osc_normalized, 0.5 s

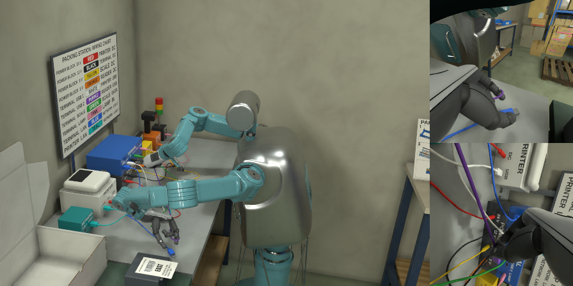R 562 2 115, 22 -73 -64, 91 40 -14, 0, tips 16 39 125, 17 50 125, 6 45 63. L 362 417 42, -48 52 -71, 73 68 0, 17, tips 15 -24 125, 14 -70 126, 7 -43 74. Base. Camera -2 1637 974, 16 -90 -40, -98 -19 4

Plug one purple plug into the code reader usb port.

[-0.112, -0.122, 0.176, -0.008, 0.003, 0.007, 1.00, 0.000, 0.000, 0.000, 0.000, 0.000, 0.000, 0.000, 0.000, 0.000, 0.000, 0.000, 0.000, 0.000, 0.000, 0.000, 0.68, 0.000, 0.000, 0.000, 0.003, 0.008, -0.003, 0.000, 0.000, 0.000, 0.000, 0.000, 0.000]
